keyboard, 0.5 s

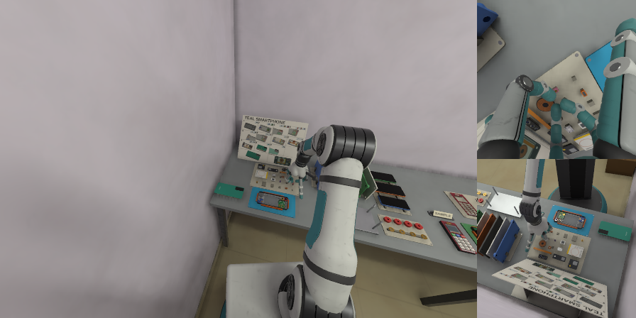R 328 747 595, -1 100 0, -97 -1 25, 12, tips 0 -15 132, 113 -37 129, 8 11 132, -9 11 132, -111 -36 131. Base. Camera 780, 0 69 73, 100 0 0

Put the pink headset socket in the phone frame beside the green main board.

> d1 f3 w1
